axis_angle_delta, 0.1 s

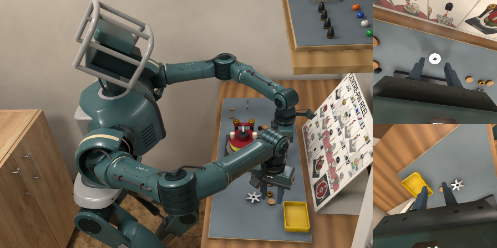R 506 -193 105, 0 0 -100, -94 35 0, 35. L 558 77 55, 0 -1 -100, 0 -100 1, 50. Base. Camera 452 -965 976, -17 78 -60, 99 13 -11

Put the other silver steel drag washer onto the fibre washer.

right position: 0.0 0.0 0.0
left position: 0.0 0.0 -2.0; rotation: 0.60 0.71 -0.37 0.1
base: 0.0 0.0 0.0
